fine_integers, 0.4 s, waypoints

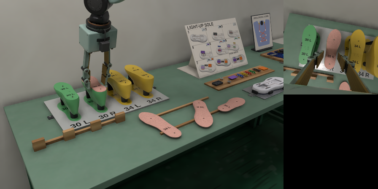R 637 -841 131, 2 -24 -97, -100 -5 0, 64. Camera 1027 97 570, -49 -75 -45, -83 55 0
63679,-84068,13087,21503,-20478,2613,6442

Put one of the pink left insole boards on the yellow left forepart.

61157,-78811,15087,20564,-20089,2411,7046
